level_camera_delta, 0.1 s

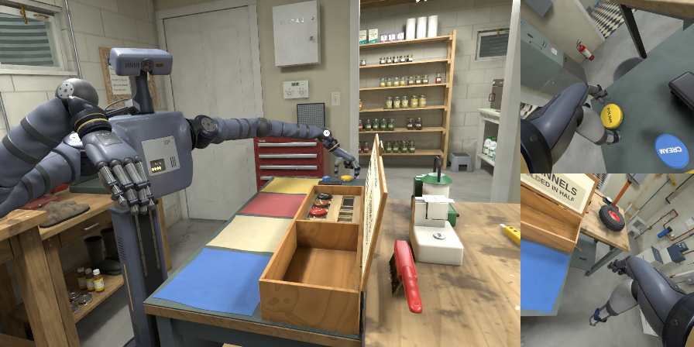R -261 185 590, 0 100 0, 78 0 -62, 96, tips 15 -12 123, 21 106 124, 4 106 125, -13 107 122, -28 104 102. L 385 420 1509, -1 100 0, -95 -1 32, 68, tips 15 -6 124, 24 -88 125, 7 -89 126, -10 -40 66, -21 -39 60. Base. Camera 432, -2 25 97, 100 7 0

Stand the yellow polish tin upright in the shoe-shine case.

R500500500 L500506501500500500501t500500500i500500500m500500500r500500500l501500500 B500500500
